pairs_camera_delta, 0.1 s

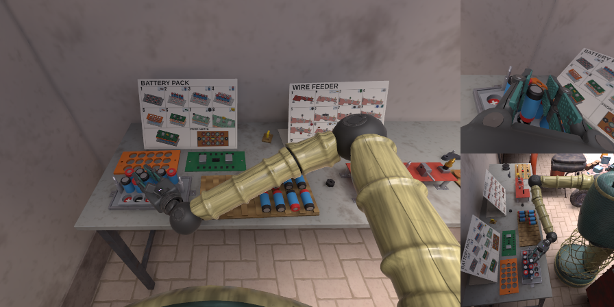R -284 75 715, -71 -44 55, 69 -58 43, 31. Base. Camera 660, 0 -73 -69

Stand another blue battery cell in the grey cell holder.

position x=+1 y=+1 z=+1 grip=-11 | base forward=+0 left=+0 turn_left=+0.0
